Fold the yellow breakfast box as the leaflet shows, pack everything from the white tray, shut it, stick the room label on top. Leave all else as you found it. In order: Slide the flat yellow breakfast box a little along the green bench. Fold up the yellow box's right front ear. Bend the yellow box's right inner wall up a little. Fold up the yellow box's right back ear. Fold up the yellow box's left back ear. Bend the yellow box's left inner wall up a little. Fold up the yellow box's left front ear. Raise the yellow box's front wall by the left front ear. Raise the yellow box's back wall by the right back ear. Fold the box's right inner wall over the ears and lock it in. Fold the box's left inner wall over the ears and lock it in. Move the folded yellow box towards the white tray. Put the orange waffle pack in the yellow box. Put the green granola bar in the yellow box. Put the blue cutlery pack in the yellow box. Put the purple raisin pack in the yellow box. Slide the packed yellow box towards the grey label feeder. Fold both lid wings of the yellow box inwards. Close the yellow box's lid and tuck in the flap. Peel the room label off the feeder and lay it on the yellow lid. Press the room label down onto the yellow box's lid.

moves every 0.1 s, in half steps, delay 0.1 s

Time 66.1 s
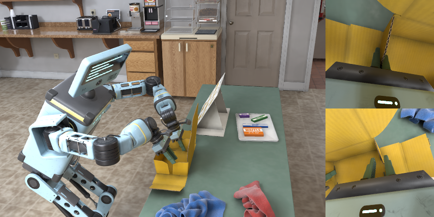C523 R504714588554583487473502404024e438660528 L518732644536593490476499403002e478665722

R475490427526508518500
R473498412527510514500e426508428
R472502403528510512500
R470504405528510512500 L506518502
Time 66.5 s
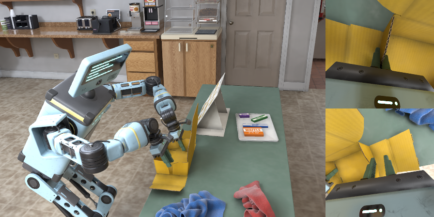C523 R498711574541591500466515407024e426661516 L518732644536593490476499403002e478665722

R470512405527510511500
R475522408523508509500
R480542419517506507500
R486562432513504506500
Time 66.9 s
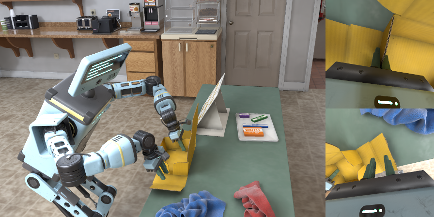C523 R492713553535592516458530414024e408665504 L519732644536593490476499403002e478664722

R493580457508502506500
R497586479504500505500e491524496
R500558493e498512499
R502520497502500501500
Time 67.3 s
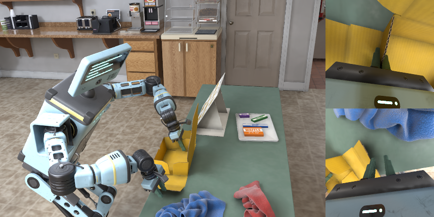C523 R489729543531593522455534417024e402671501 L519732644536593490476499403002e478665722

hold
hold
R510502524507496497500 L506520502498500492505
R518500548513490495516 L506522502499500487500
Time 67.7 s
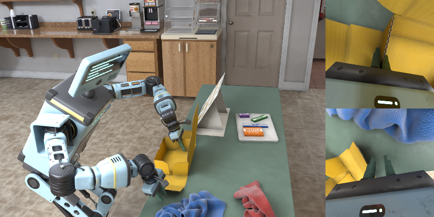C523 R489731543531592522455535418024e402672501 L519732644536593490476499403002e478665722

R517482550520488492500 L506522502499500487500
R511466548527486489534 L504522498498500489500
R511474544528488488500
R514490551529488486512 L503522499
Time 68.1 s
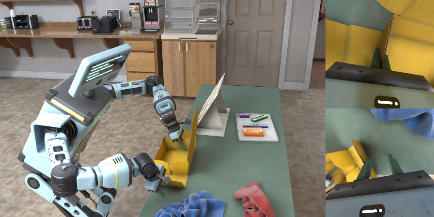C523 R492727552534586538464549420054e403673501 L519732644538592490476500403003e478665722

R519504564527488485500
R523510573527488485500e518524510
R523514576527488485500e523528513
R522508571525490485500
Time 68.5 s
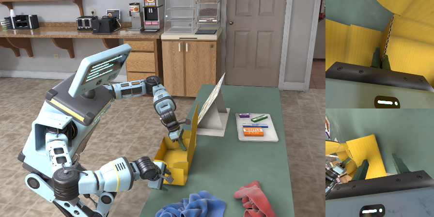C523 R495727565539572558478568430066e404678502 L519732644538592490475500403002e478665723

R516488555
R512468540499498497497
R507462532492500502500
R507466536486500503496
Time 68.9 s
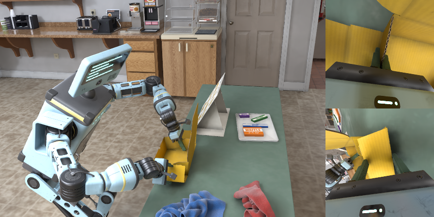C523 R498724577540563566486576436064e409681505 L519732644538592490476500403002e478665723

R512474547475502505495
R514486558467502506496
R515504559462504506496
R514522553462504503496e569460552
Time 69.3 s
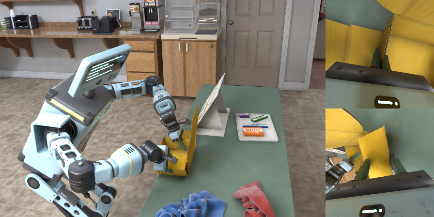C523 R500718587539574554483564425057e419673509 L519732644538592490476500403002e478665723

R511532530462504503496
R509540511461504505500
R511546498459504503496 L501524498498498492505
R512556489456504504500
